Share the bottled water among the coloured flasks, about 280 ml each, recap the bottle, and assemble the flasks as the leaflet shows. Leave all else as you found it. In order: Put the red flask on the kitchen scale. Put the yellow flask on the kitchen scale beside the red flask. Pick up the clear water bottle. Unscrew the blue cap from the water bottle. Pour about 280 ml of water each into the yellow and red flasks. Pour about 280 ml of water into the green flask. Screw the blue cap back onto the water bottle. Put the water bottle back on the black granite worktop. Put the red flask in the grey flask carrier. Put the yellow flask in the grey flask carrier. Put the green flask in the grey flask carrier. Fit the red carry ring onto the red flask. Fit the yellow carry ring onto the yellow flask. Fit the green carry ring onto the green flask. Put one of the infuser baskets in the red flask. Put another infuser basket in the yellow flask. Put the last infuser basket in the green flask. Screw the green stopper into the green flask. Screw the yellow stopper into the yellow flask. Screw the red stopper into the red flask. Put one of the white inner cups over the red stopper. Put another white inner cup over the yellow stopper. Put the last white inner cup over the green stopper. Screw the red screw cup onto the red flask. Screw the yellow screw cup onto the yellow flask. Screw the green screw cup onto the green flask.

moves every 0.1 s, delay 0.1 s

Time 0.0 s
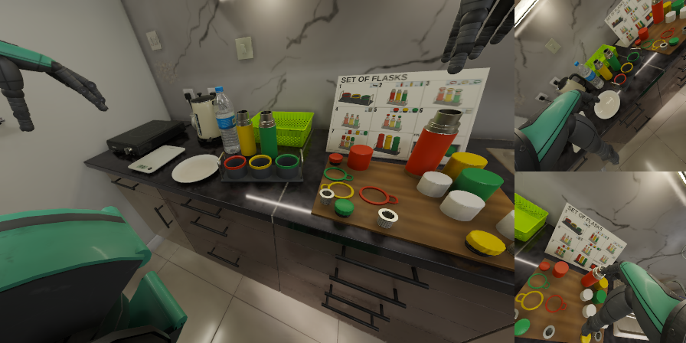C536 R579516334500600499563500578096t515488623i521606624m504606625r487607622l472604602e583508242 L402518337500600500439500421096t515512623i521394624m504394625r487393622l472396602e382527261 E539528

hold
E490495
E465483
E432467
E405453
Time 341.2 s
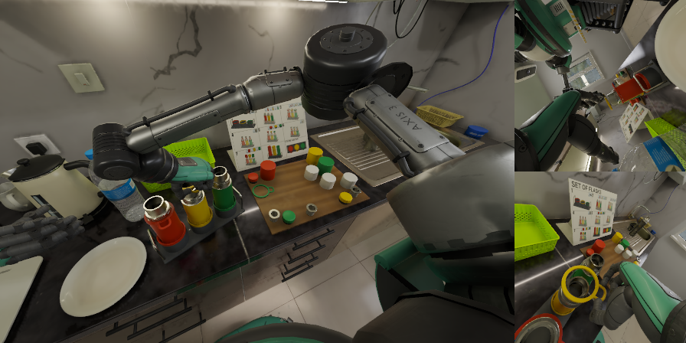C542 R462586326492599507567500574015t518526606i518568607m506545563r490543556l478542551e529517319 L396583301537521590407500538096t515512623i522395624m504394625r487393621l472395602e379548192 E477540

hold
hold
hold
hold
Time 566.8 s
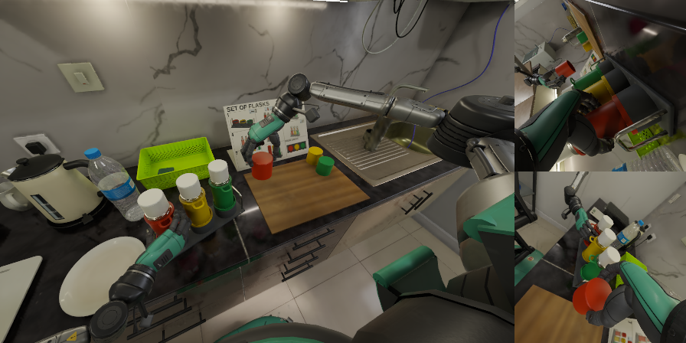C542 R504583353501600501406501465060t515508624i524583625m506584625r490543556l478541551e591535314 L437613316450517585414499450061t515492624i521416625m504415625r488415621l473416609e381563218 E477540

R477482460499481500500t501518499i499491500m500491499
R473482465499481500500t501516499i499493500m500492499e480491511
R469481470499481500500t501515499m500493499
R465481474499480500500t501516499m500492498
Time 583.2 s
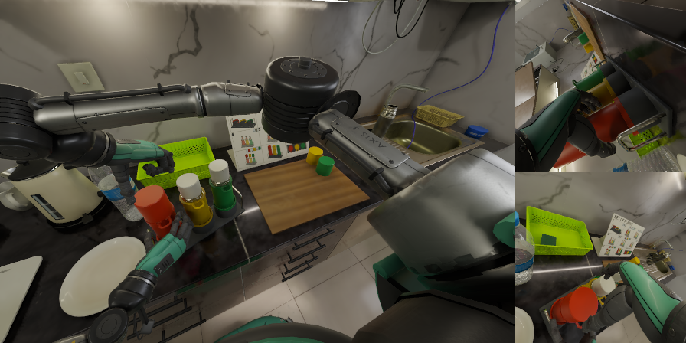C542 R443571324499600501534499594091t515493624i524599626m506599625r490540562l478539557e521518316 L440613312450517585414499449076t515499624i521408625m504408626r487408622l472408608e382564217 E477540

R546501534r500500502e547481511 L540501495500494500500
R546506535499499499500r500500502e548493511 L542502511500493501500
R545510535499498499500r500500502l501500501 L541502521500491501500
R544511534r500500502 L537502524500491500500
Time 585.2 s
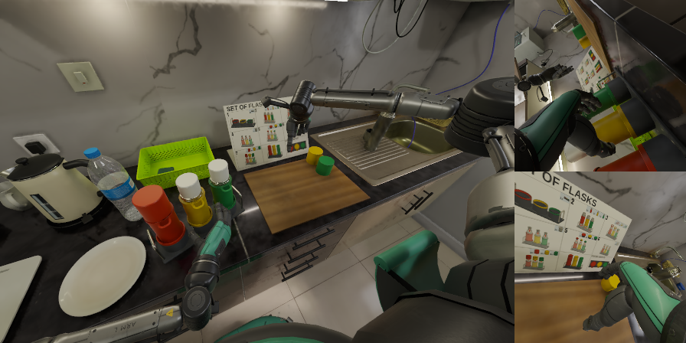C542 R538590396500600500525500597090t515494624i524599626m506599625r490540566l479540559e593529312 L463614321436517575424499436075t515499624i521408625m504408626r487408622l472407608e399582239 E477540

R544512533500499500500
R544513533500499500500
R543515533501499500500
R541518532501499500500
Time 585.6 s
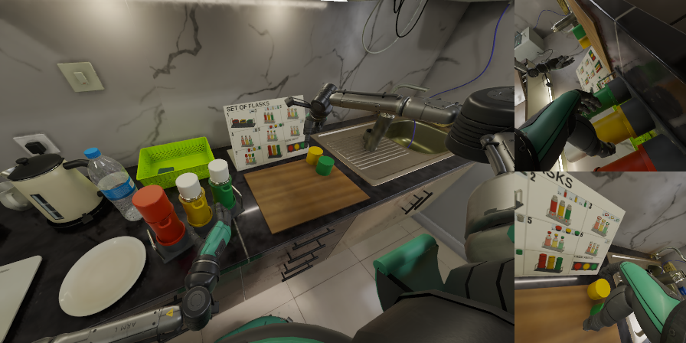C542 R558596410500600500523500597090t515494624i524599626m506599625r490540566l479540559e592533313 L463614321436517575424499436075t515499624i521408625m504408626r487408622l472407608e399582239 E477540

R537524529501499500500
R532530525
R519530516
R507525506e488509507
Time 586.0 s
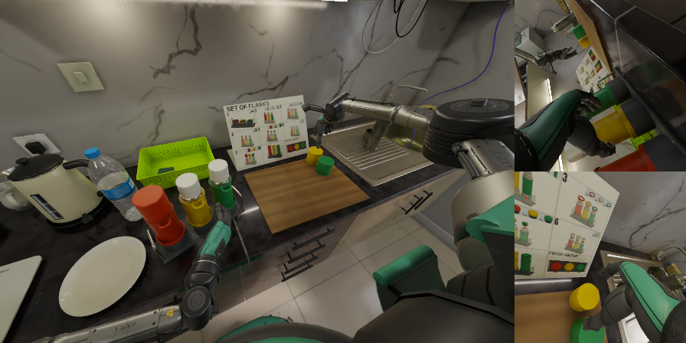C542 R573607422500600500522500598090t515494624i524599626m506599625r490540566l479540559e585540317 L463614321436517575424499436075t515499624i521408625m504408626r487408622l472407608e399582239 E477540

R500514501e494503503
hold
hold
hold
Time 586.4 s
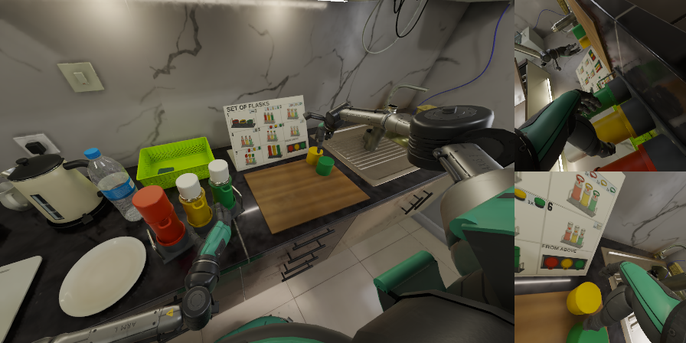C542 R574612423500600501522499598090t515494624i524599626m506599625r490540566l479540559e584541318 L463614321436517575424499435075t515499624i521408625m504408626r487408622l472407608e399582239 E477540

hold
hold
hold
hold
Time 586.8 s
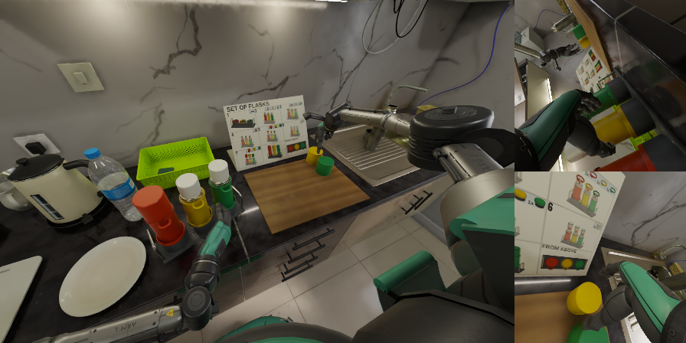C542 R574612423500600501522499598090t515494624i524599626m506599625r490540566l479540559e584541318 L463614321436517575424499436075t515499624i521408625m504408626r487408622l472407608e399582239 E477540

hold
hold
hold
hold
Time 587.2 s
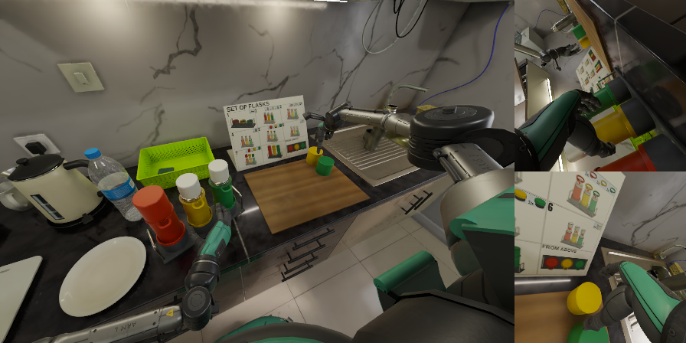C542 R574612423500600501522499598090t515494624i524599626m506599625r490540566l479540559e584541318 L463614321436517575424499436075t515499624i521408625m504408626r487408622l472407608e399582239 E477540

hold
hold
hold
hold
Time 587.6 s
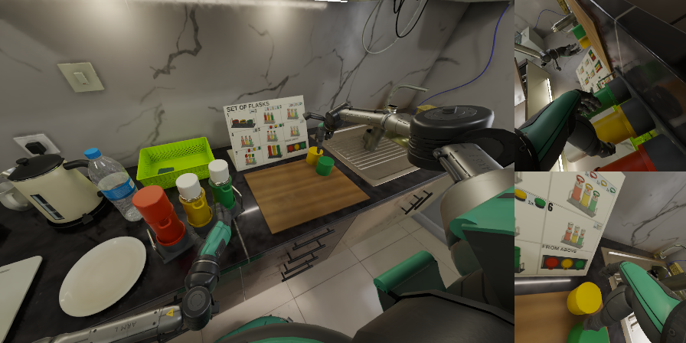C542 R574612423500600501522499598090t515494624i524599626m506599625r490540566l479540559e584541318 L463614321436517575424499436075t515499624i521408625m504408626r487408622l472407608e399582239 E477540

hold
hold
hold
hold
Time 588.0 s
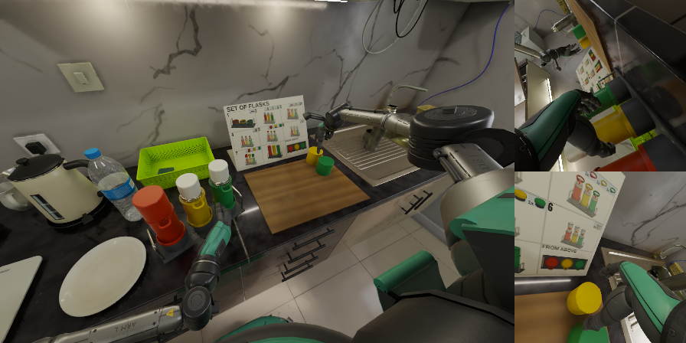C542 R574612423500600501522499598090t515494624i524599626m506599625r490540566l479540559e584541318 L463614321436517575424499436075t515499624i521408625m504408626r487408622l472407608e399582239 E477540

hold
hold
hold
hold
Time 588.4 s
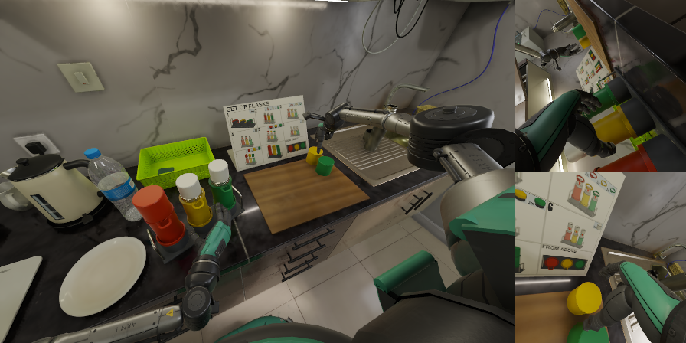C542 R574612423500600501522499598090t515494624i524599626m506599625r490540566l479540559e584541318 L463614321436517575424499436075t515499624i521408625m504408626r487408622l472407608e399582239 E477540

hold
hold
hold
hold
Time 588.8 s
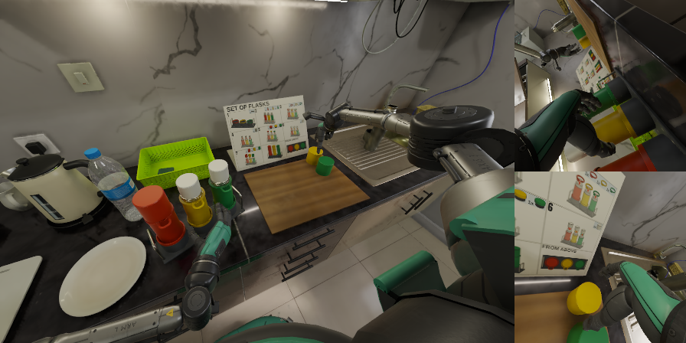C542 R574612423500600501522499598090t515494624i524599626m506599625r490540566l479540559e584541318 L463614321436517575424499436075t515499624i521408625m504408626r487408622l472407608e399582239 E477540

hold
R499505501500499500500t500505500i500496500m500496500
R498511501m500495500
R498517501499499499500t500505500i500496500
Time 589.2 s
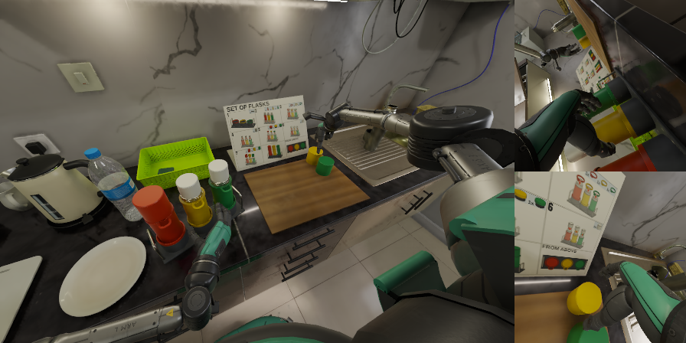C542 R573614423500600501521499598085t515497624i524597626m506598625r490540566l479540559e583542318 L463614321436517575424499436075t515499624i521408625m504408626r487408622l472407608e399583239 E477540

R499519501t500503500i500499500
R500517500t500516501i500492501m500492500r500500498l500500498
R500513500t500503500i500499500m500498500r501500500l500499500
R500507500t500513500i500494500m500493499r500500498l500500499
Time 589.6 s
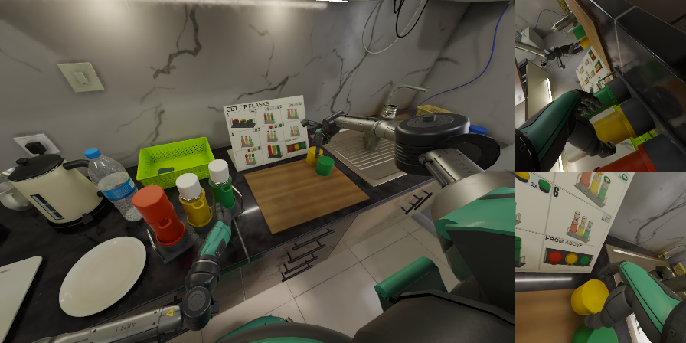C542 R573621423501600499520500598069t515507625i524591626m506591625r490540565l479540559e579546319 L463614321436517575424499436075t515499624i521408625m504408626r487408622l472407608e400582239 E477540

Rt500492499i500503499m500503500r500500501l500500501
hold
R500500499t500490499
Rt500496500i500501500
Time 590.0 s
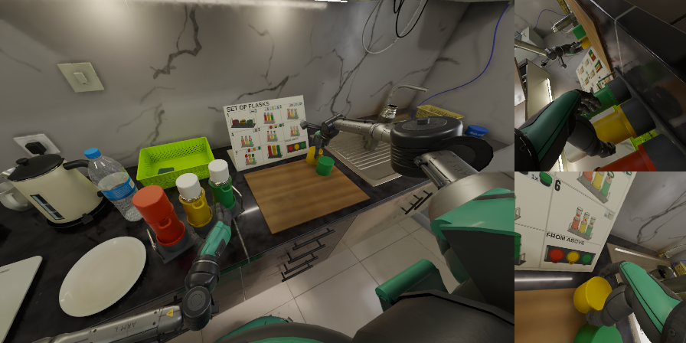C542 R573622423501600500521500598075t515503624i524592625m506592625r490540566l478539559e579546319 L463614321436517575424499436075t515499624i521408625m504408626r487408622l472407608e399582239 E477540

hold
hold
hold
hold
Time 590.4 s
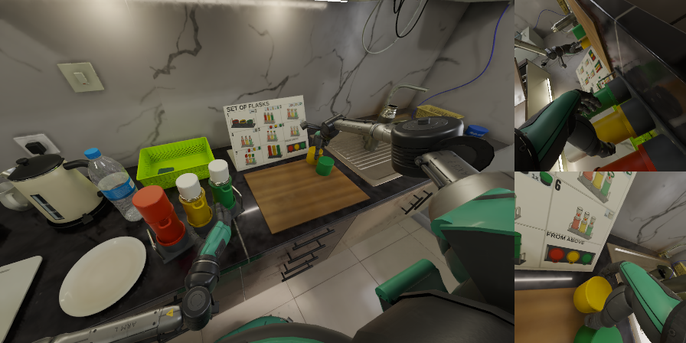C542 R573622423501600500521500598077t515500625i524593625m506593625r490540566l478539559e579546319 L463614321436517575424499436075t515499624i521408625m504408626r487408622l472407608e399582239 E477540

hold
hold
R500500500t500505500i500495500m500495500 L495500506
R500501500t500510500m500490500 L490500512
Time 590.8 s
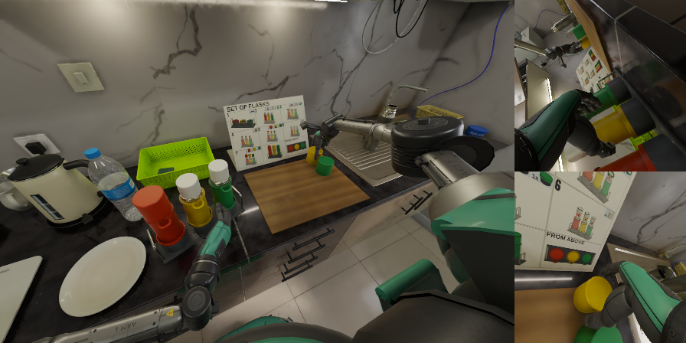C542 R573622423501600500521500598077t515500625i524593625m506593625r490540566l478539559e579546319 L463614321436517575424499436075t515499624i521408625m504408626r487408622l472407608e399582239 E477540

Ri500495500m500495500 L486500517e495492504
Rt500503500i500495500m500495500 L485500518e495491505
Rt500498500i500495500m500499500 L485500517
Rt501514499i499493500m500491499r500500499l501500499 L488499514
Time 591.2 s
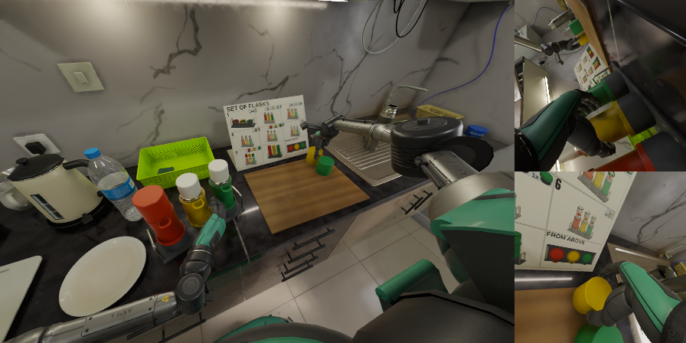C542 R573622423501600500521500598064t515507625i524587625m506586626r490540566l478539559e579546319 L457614328436517575424499435075t515499624i521408625m504408626r487408622l472407608e397579240 E477540

Rt502533495i499487499m500485497r500500497l501500497 L493499508
R500498500t504547488i498481498m499479495
R500490500t503541490i499482498m499481495r500500497
R499480499t502536492r500500497l500500498
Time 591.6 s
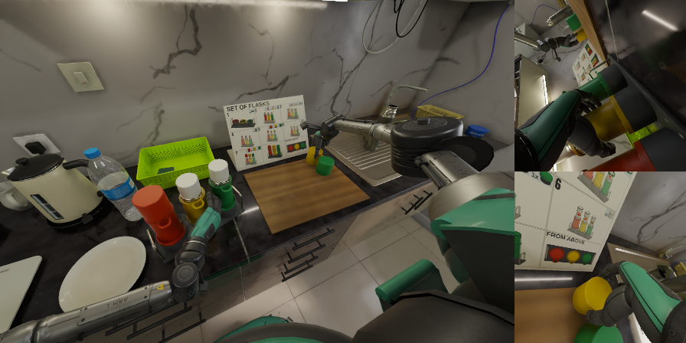C542 R573622423501600500521500598060t515510624i523585625m506584625r490540563l479539557e580546319 L455614331436517575424499435075t515499624i521408625m504408626r487408622l472407608e396578240 E477540

R496465497500498501500t501529495i499485499m500484497l500500498
R491454493500495500500t500520497i499489499m501488498r500500497l500501498
R483452486500491500500t500515499i500492500m501491499r500500497l501501498e524476488
R475457480500487500500t500511499i500494500m500493499l500501498e524479486
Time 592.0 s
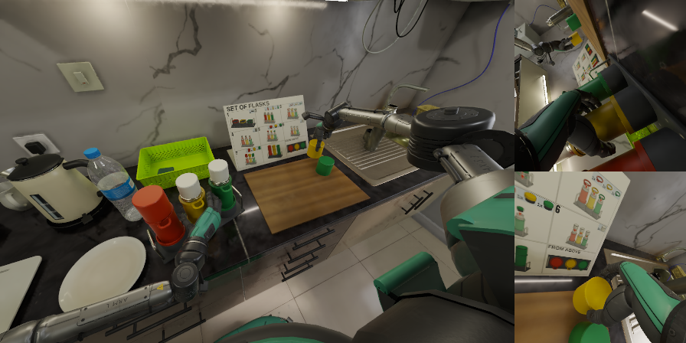C542 R570607421501600500516500599060t515509624i524585625m506584625r490540560l479540554e588537315 L455614331436517575424499435075t515499624i521408625m504408626r487408622l472407608e396578240 E477540

R468465475500484500500t500509500i500496500m500494500r500501497l500501498e522485486
R464473472499482500500t500508500i499497500m500495500r500501499e519490486
R463478472499481501500t500512499i499496500m500494499l500501499e515493488
R463483472499481501500t501518499i499493500m500491499r499502499
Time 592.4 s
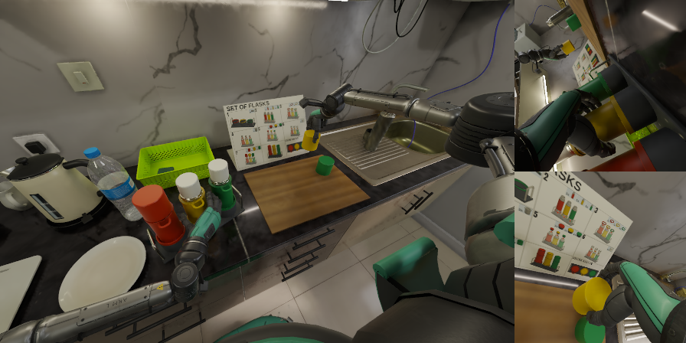C542 R557592410501600501492500600062t515508624i524585625m506584626r490541557l479541552e596532310 L455614331436517575424499436075t515499624i521408625m504408626r487408622l472407608e396578240 E477540

R462485471499481501500t501526496i499489499m500487497 L500500500
R462486471499481500500t501525497l500500499
R462485471500481500500r500501499
R463485471499481500500t501521498i499490500m500489498
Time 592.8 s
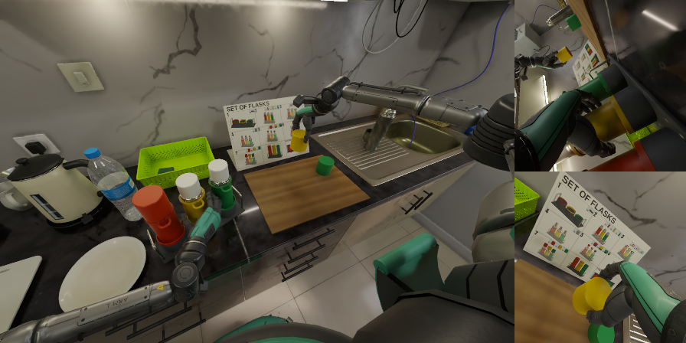C542 R540586398501600501465500594060t515509624i524585625m506584625r490542557l478542552e599531307 L455614331436517575424499435075t515499624i521408625m504408626r487408622l472407608e396578240 E477540

R463485472499481500500t501518499i499492500m500490499e499496500
R462486472499480501500t501516499i500493500m500491499e498493500
R462486471499481501500t501515499m500492499
R463486471500481500500t501519498m500490498
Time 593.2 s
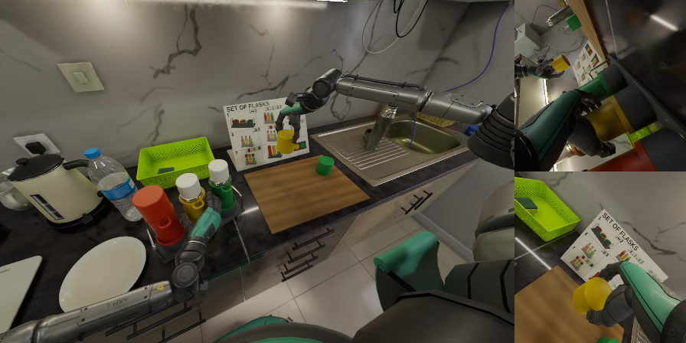C542 R525580386501600500440500580061t515508624i524585626m506584626r490543556l478542551e599529307 L455614331436517575424499436075t515499624i521408625m504408626r487408622l472407608e396578240 E477540

R463484472500481500500t501521498i499491500m500489498
R463485472499481500500
R463486472499482501500
R463486471499481501500t501520498i499491499
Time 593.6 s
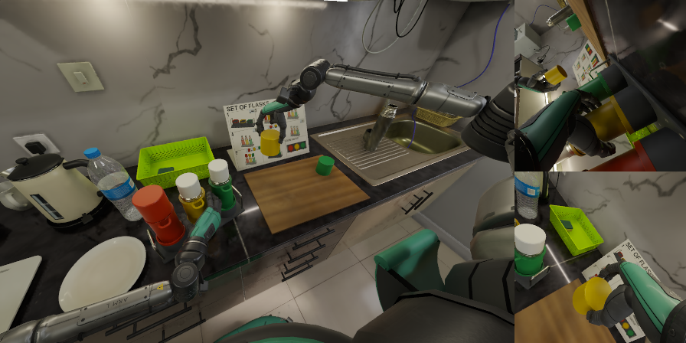C542 R509574374501600500420501560061t515509624i524585626m506584626r490543556l478542551e595528310 L455614331436517575424499435075t515499624i521408625m504408626r487408622l472407608e396578240 E477540

R464485472500481500500t502522498e485490509
R463485472500481500500i499490499
R463485471500482500500t502521498
R463486471499482500500t501520498i499491500
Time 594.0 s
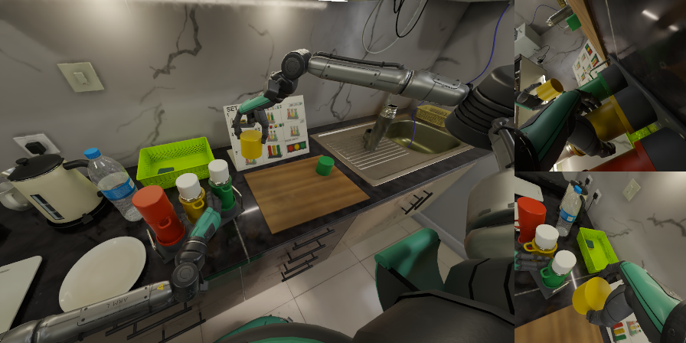C542 R493568362501600501407501536061t515509625i524585625m506584626r490543556l478542551e588525315 L455614331436517575424499435075t515499624i521408625m504408626r487408622l472407608e396578240 E477540

R463485472499481501500
R463486472500481501500t501519498m500490498e474493511
R464486472500482500500e472491510
R464486472500482500500i499492499e469493510
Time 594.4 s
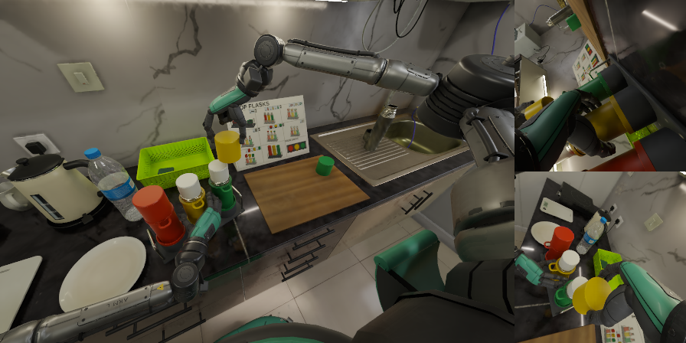C542 R477562350501600500400501509061t515509624i524585626m506584626r490543556l478542551e577521319 L455614331436517575424499435075t515499624i521408625m504408626r487408622l472407608e396578240 E477540

R463488472499481500500t501520498i499491499e466496510
R463493472499481500500e467498508
R465501473500482501500
R470511476500485501500
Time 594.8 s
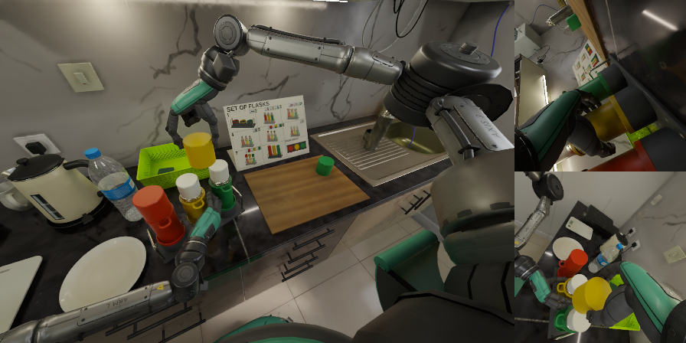C542 R461558338501600500402501481061t515509625i524585625m506584625r490543556l478542551e562521323 L455614331436517575424499435075t515499624i521408625m504408626r487408622l472407608e396578240 E477540

R481517485500491500500
R493519494500496500500t500519498i499492500
R499513499
hold
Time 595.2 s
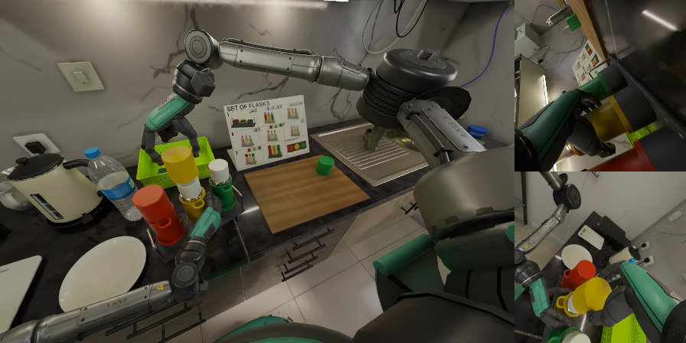C542 R454565332501600500405501469061t515509624i524585625m506584625r490543556l478542551e557524324 L455614331436517575424500435075t515499624i521408625m504408626r487408622l472407608e397578240 E477540

Rt501518499
hold
hold
Rt501521498i499491500
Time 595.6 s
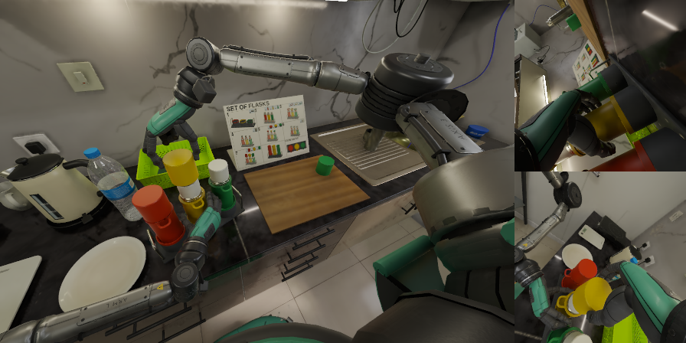C542 R454565332501600500405501469061t515508625i524585625m506584625r490543556l478542551e557524324 L455614331436517575424499435075t515499624i521408625m504408626r487408622l472407608e396578240 E477540

Rt501524497i499490500m500488498
Rt501525496i499489499
hold
Rt501524497
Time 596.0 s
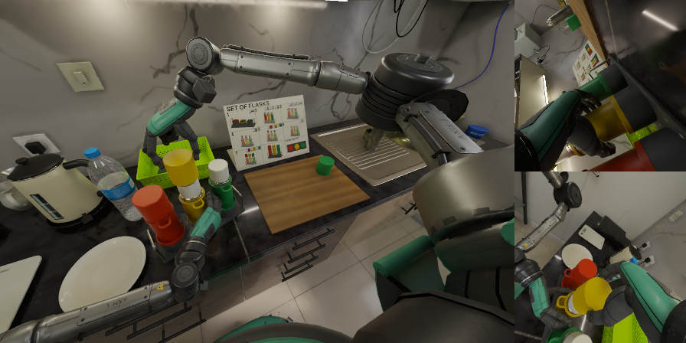C542 R454565332501600500405501469060t515509625i524585626m506584625r490543556l478542551e557524324 L455614331436517575424499435075t515499624i521408625m504408626r487408622l472407608e396578240 E477540

Rt501521498i499491500m500489498
Rt501517499i499492500m500491499
Rt501516499i499493500
Rt500514499i500494500m500492499
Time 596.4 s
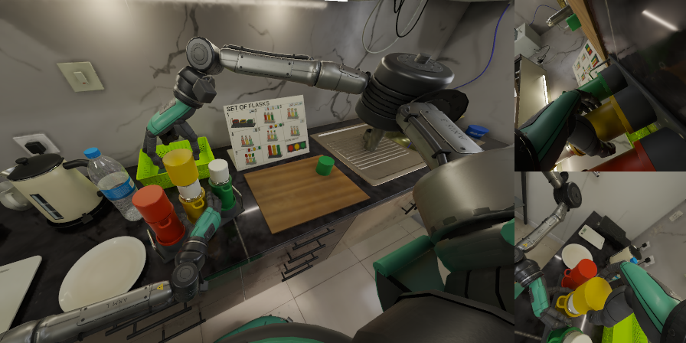C542 R454565332501600500405501469061t515509624i524585626m506584626r490543556l478542551e557524324 L455614331436517575424499436075t515499624i521408625m504408626r487408622l472407608e396578240 E477540

Rt500516499i500493500
Rt501517498m500491498
Rt501518498
Ri499492499
